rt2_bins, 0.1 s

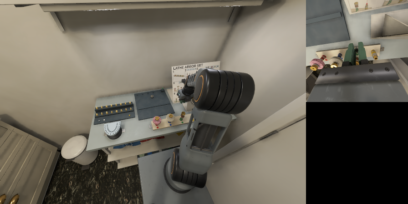R 445 -175 129, 20 0 -98, 0 -100 0, 11. Base. Camera 16 147 664, 65 -16 -75, -24 -97 0

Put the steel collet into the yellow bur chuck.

0 113 117 127 128 128 128 254 128 128 128
